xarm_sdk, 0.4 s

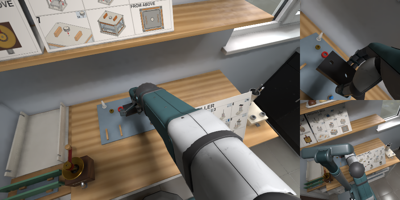R 16 598 250, 0 0 -100, -4 100 0, 53, tips 15 11 124, 22 78 126, 4 79 126. Base. Head 72 54. Camera -38 242 787, 18 55 -81, 95 -31 0
arm.set_servo_cartesian([16.3, 597.7, 249.6, -179.8, -0.1, -177.4])
arm.set_gripper_position(468)
arm.move_thumb(15.3, 10.6, 124.4)
arm.move_index(21.5, 78.2, 125.6)
arm.move_middle(4.0, 78.8, 125.6)
base.move(0.0, 0.0, 0.0)
head.move(71.7, 54.3)

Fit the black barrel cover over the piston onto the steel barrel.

arm.set_servo_cartesian([16.3, 597.6, 250.0, -179.8, 0.0, -177.5])
arm.set_gripper_position(339)
arm.move_thumb(16.3, 27.4, 122.5)
arm.move_index(21.2, 67.3, 124.3)
arm.move_middle(4.1, 72.1, 124.4)
base.move(99.9, -0.6, -0.7)
head.move(71.5, 54.3)
